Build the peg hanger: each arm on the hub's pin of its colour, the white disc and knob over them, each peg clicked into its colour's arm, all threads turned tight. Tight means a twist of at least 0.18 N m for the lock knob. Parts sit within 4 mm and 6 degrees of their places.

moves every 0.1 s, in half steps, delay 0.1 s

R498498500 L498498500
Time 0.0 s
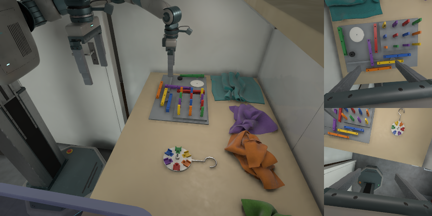C538 R439573397500600500489500401128e407498318 L509610475500600500489500401128e440520523

R494496503
R487494506
R469484518
R445470534
R419456550
R403446561e495446539
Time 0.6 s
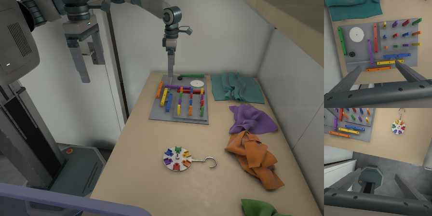C538 R436571399500600500489500401128e407496319 L509610475500600500489500401128e440520523

R401446562e493444542
R412454556e495448541
R434466540
R458478526 L498498498
R476488512
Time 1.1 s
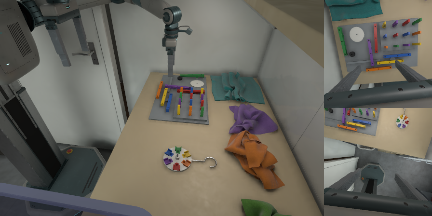C538 R419562410501600500489500401128e406485327 L509610476500600500489500401128e441520523

hold
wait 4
R496498499
hold
R494496499
hold
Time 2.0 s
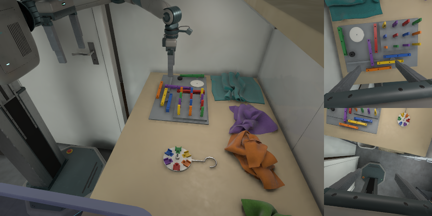C538 R416561412500600500489500401128e405484328 L509610475500600500489500401128e441520523

hold
hold
hold
B502497498
B508490494
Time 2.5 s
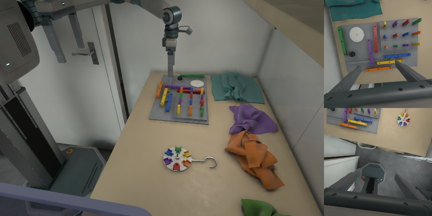C538 R416560412500600500489500401128e405483328 L509610475500600500489500401128e441520523

R499500496 B516480488
B523469483
B529460478
B533454474
B536450471
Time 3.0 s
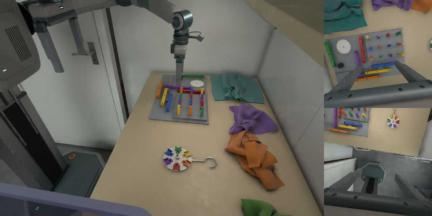C538 R423560390500600500483500401128e407484310 L520610448500600500483500401128e453520502

B537448470
B537449471
B535452472
B532456474
B527462478
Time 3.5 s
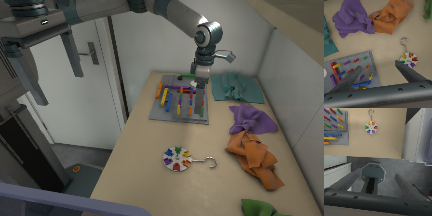C538 R433560349500600500473500404128e409483272 L536610396500600500473500404128e474520458

B522471483
B515481489
B507492495
hold
hold
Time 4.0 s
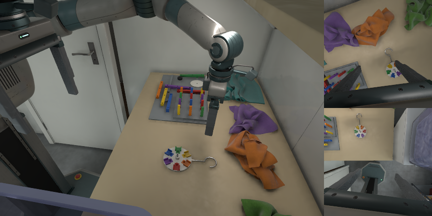C538 R436560331500600500468500405128e409483252 L540610374500600500468500405128e484520435

hold
hold
hold
hold
hold
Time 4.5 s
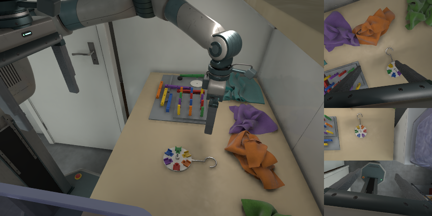C538 R436560331500600500468500405128e408484252 L541610374500600500468500405128e484520435

hold
R496498503 L495498509
L495498519
L492498548500498498500
L490498581500498498460
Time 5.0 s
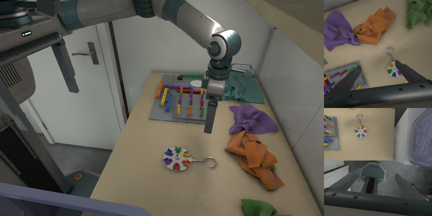C538 R436560332500600500468500405128e408483252 L540610376500600500469500405128e484520436

L486498620500496498460e481490605
L482496645498496498460e473490624
L479496662499496496500e464490634
L478498668499496496500
L478498668499494496460e451522640
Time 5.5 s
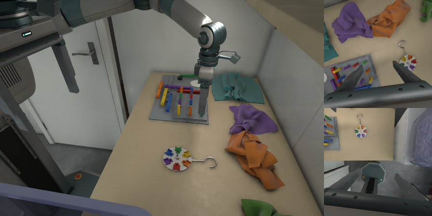C538 R436560332500600500468500405128e408484252 L538610401502600499471500404096e480517457

L478498668500494498460
L478498668500494498460
L478498670500496498475
L478500670499496496500e431522609
L478508668499496496500e430520599
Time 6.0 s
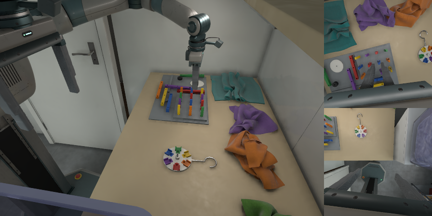C538 R436560332500600500468500405128e408484252 L534610435504600498474499403023e468521485

L479526662501494496500
L479544652e440546575
L481554627502496498500e451552559
L485554602e461542543
L489540569500498498500
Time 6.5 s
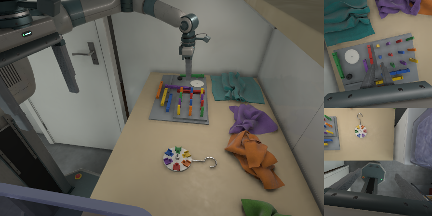C538 R436560332500600500468500405128e408484252 L531617465507600498477500403023e454528504

L493526540
L495512517
hold
hold
L498498500
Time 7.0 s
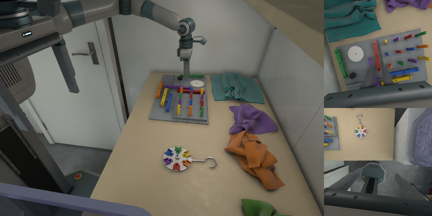C538 R436560332500600500468500405128e408484252 L530622473507600498478499403023e450532508

hold
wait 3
L495494497
L495494495
hold
L495494497
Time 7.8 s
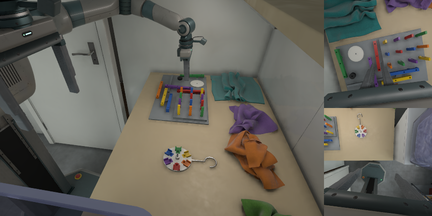C538 R436560332500600500468500405128e408484252 L530622472507600498478500402023e450532508

hold
hold
hold
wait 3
L500528500
L502560502502498500500
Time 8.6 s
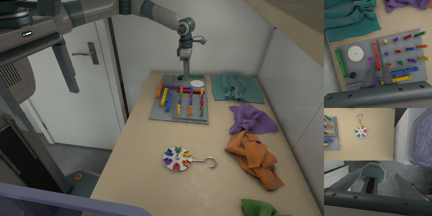C538 R436560332500600500468500405128e408484252 L530622472507600498478500403023e450531508

L501588504
L500594502
L498582500
L498562498
L498540498
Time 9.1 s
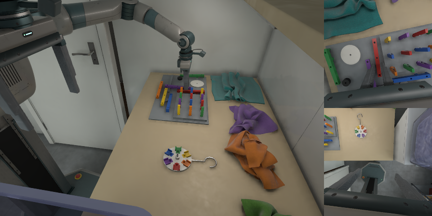C538 R436560332500600500468500405128e408484252 L530639473507600499479500402023e454538505

L498526500e512508490
L498516500e510502490
L498508500
hold
hold
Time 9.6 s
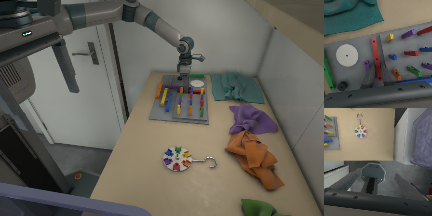C538 R436560332500600500468500405128e408484252 L530643473507600499479500402023e455538504

hold
L498496498500500500478
hold
hold
hold
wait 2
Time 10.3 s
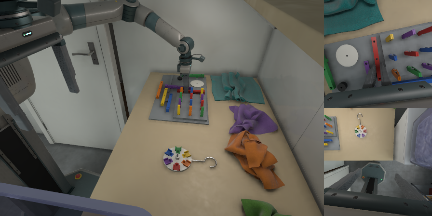C538 R436560332500600500468500405128e408484252 L531644473507600499479500402015e455538504

L496476499
L495450497
L496412489500504500500
L491388473500508500500
L487390437500520502500e501460496
L480410398500532502500e519462479
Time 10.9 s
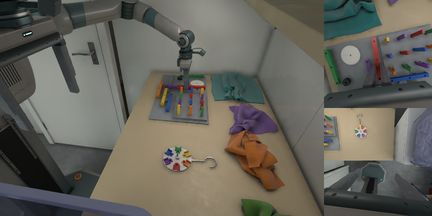C538 R436560332500600500468500405128e408484252 L530633471507600498477500403015e452535506

L474442362501544504500e538470459
L470470339503552504500e551476443
L468486327503556504500e561480429
L465494321500558502500e567486417
L465496321500558502500e569486407
